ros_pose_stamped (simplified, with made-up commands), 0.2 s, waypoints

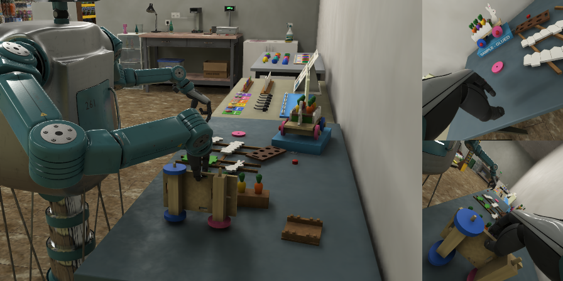R 432 -79 976, -2 21 -98, 3 98 21, 5, tips 17 41 122, 23 62 126, 6 59 125. L 277 677 907, 1 -4 -100, -98 -21 0, 18, tips 15 -24 125, 16 -70 125, 6 -44 75. Base. Camera 643 -1042 1403, -18 93 -32, 98 19 0
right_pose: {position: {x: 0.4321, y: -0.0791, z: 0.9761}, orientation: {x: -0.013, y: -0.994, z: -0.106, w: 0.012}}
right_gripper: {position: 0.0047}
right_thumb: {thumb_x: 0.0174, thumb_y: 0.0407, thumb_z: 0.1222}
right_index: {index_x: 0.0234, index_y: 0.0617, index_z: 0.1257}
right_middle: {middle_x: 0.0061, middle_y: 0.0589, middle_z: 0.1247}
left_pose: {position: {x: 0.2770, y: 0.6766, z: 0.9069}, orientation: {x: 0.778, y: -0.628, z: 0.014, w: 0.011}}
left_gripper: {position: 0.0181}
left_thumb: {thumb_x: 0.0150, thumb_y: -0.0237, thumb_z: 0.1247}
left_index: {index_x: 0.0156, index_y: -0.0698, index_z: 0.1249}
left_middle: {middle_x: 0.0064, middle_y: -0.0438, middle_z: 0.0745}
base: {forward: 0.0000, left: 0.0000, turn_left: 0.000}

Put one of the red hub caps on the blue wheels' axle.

right_pose: {position: {x: 0.4320, y: -0.0797, z: 0.9754}, orientation: {x: -0.013, y: -0.994, z: -0.106, w: 0.013}}
right_gripper: {position: 0.0000}
right_thumb: {thumb_x: 0.0178, thumb_y: 0.0476, thumb_z: 0.1197}
right_index: {index_x: 0.0225, index_y: 0.0564, index_z: 0.1233}
right_middle: {middle_x: 0.0063, middle_y: 0.0567, middle_z: 0.1231}
left_pose: {position: {x: 0.2745, y: 0.7103, z: 0.8995}, orientation: {x: 0.805, y: -0.594, z: 0.002, w: 0.001}}
left_gripper: {position: 0.0179}
left_thumb: {thumb_x: 0.0152, thumb_y: -0.0237, thumb_z: 0.1251}
left_index: {index_x: 0.0156, index_y: -0.0699, index_z: 0.1249}
left_middle: {middle_x: 0.0065, middle_y: -0.0431, middle_z: 0.0743}
